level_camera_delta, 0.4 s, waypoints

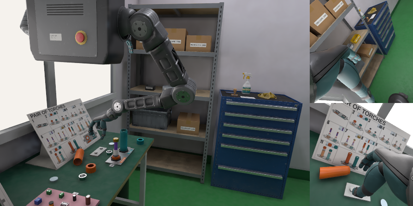R -299 436 1049, -19 98 -7, -89 -14 44, 58, tips 15 10 124, 24 83 125, 6 83 125, -10 40 66. L -217 -25 1529, -1 100 0, -77 0 -64, 96, tips 15 12 123, 21 -106 124, 4 -106 125, -13 -107 122. Base. Camera 563, 1 22 97, 100 -4 0

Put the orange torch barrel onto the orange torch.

R451511479503446509499t500500500m500500500r500500500 L500500500 B500500500
